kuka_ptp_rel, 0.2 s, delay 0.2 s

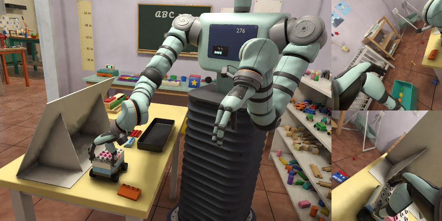R joints 51 9 -36 54 38 -118 142, 573 -165 64, 0 -1 -100, 38 -93 1, 60, tips 13 4 105, 18 76 105, 4 76 105. L joints 28 -6 2 122 41 -136 52, 472 173 243, 0 0 -100, -100 0 0, 81, tips 13 10 103, 18 -89 104, 3 -90 105. Torso joints 276. Base. Camera 938 341 457, -75 -57 -33, -61 79 5

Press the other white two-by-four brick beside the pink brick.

R: PTP_REL {A1 -0.69, A2 0.32, A3 1.89, A4 3.46, A5 0.87, A6 -4.03, A7 0.61}
R: GRIP(69.5)
R: SET_thumb({thumb_x 0.0, thumb_y -6.2, thumb_z -1.1})
R: SET_index({index_x 0.0, index_y 5.4, index_z 0.0})
R: SET_middle({middle_x 0.0, middle_y 5.3, middle_z 0.0})
L: PTP_REL {A1 -0.05, A2 0.01, A3 -0.02, A4 0.03, A5 -0.01, A6 0.02, A7 0.00}
